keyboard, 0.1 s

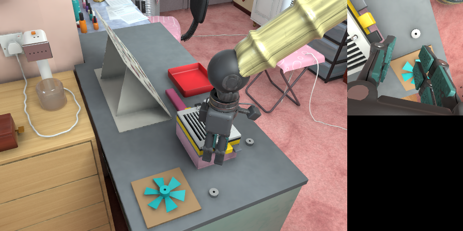R 116 557 516, -1 100 0, -31 0 -95, 41. Base. Camera 705, 1 65 76, 100 -2 0

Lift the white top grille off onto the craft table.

> a2 r2 w7 e10 z4
